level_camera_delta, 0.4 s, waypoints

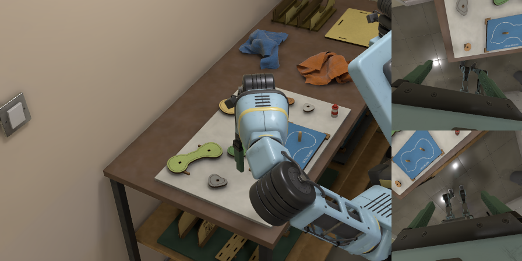R 443 902 1276, 0 100 0, 82 0 57, 110. L 84 970 1054, 0 100 0, 82 0 57, 110. Base. Camera 2027, -5 64 77, 100 8 0

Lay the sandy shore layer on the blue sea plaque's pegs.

B510496512
